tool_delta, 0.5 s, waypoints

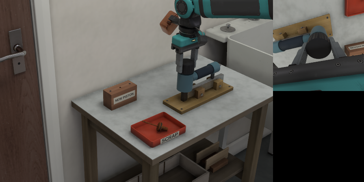R 182 702 1411, 0 100 0, -78 0 -62, 55. Camera 854, 1 49 87, 100 -1 0

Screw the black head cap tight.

R500500500500501637490
